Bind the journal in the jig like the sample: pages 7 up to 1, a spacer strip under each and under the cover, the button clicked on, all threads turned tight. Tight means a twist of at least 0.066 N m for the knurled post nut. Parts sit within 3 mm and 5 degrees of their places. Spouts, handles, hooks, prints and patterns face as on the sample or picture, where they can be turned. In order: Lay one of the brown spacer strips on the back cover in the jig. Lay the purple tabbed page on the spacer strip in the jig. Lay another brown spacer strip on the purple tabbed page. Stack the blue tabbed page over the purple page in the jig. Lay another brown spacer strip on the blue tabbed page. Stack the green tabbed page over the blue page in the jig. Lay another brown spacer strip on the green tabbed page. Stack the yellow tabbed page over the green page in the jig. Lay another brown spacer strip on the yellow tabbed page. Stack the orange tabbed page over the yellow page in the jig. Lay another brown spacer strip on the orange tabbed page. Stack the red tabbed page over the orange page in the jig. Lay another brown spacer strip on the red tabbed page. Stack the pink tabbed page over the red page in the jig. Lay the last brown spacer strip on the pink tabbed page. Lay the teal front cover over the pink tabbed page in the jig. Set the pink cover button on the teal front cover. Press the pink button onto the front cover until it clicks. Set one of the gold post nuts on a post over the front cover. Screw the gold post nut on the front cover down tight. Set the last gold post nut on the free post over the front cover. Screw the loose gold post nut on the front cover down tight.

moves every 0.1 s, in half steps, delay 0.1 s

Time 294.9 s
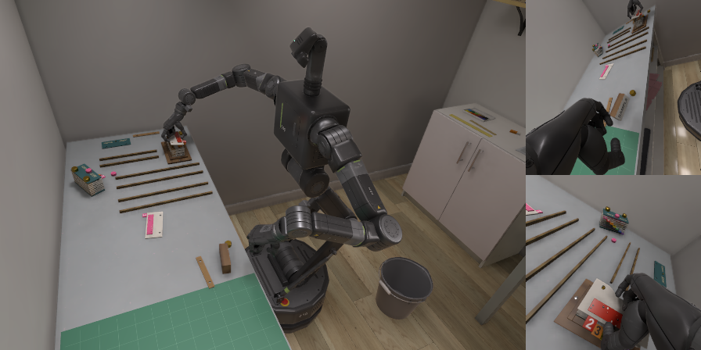C536 R405722617517598488409511460032t515515611i515578612m506545565r490542557l478542552e485654671 L513704433500600500589500454013t517473606i517433608m506457574r490460566l479461560e603682436

R499500497504500502500t500503499
hold
R500500500
hold
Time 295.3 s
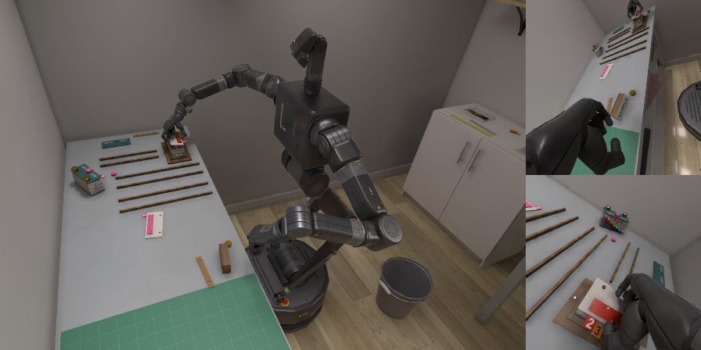C536 R405722617516598490409510460031t515515611i515578612m506545565r490542557l478542552e484654671 L513704433500600500589500454013t517473606i517433608m506457574r490460566l479461560e603682436

hold
R498498499504500495500
R498498499507500490500
R498502499507500490500
